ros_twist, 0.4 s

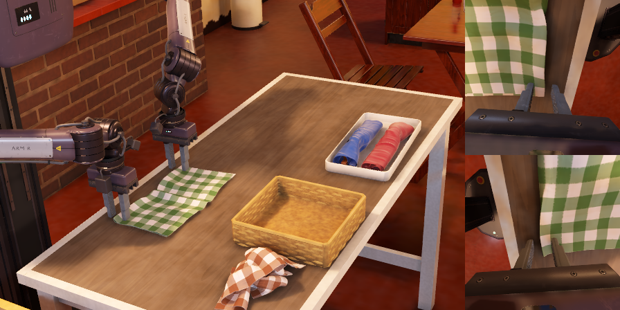R 306 -21 15, 3 0 -100, 100 4 3, 31. L 298 245 16, 3 0 -100, -100 -3 -3, 32. Base. Camera 1331 -1138 905, -47 76 -45, 86 50 -6

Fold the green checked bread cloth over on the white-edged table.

right_twist: {linear: {x: 0.000, y: 0.001, z: -0.007}, angular: {x: 0.00, y: 0.00, z: 0.00}}
right_gripper: {position: 0.031}
left_twist: {linear: {x: 0.001, y: -0.001, z: -0.008}, angular: {x: 0.00, y: 0.00, z: 0.00}}
left_gripper: {position: 0.032}
cmd_vel: {linear: {x: 0.000, y: 0.000}, angular: {z: 0.000}}
